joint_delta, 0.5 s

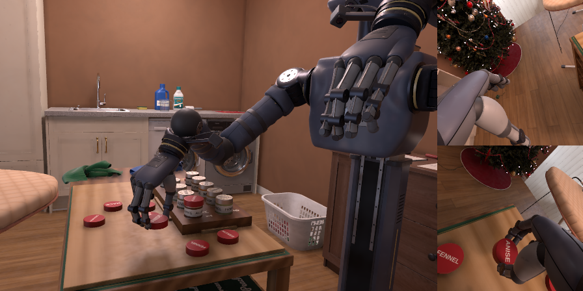R joints 43 21 -35 90 28 -79 21, 638 -135 73, 1 0 -100, 97 22 1, 41, tips 15 18 124, 23 75 125, 5 74 125, -10 40 60, -21 40 54. L joints 87 53 -62 112 66 -93 53, 545 225 301, 0 0 -100, -100 0 0, 96, tips 15 12 123, 21 -106 124, 4 -106 125, -13 -107 122, -28 -104 102. Torso joints 633. Base. Camera 956 428 334, -64 -75 -16, -76 65 4

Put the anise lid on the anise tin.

R391645590748581409530485t505543483i498476493m500477491r500502496l499501496 B500500500
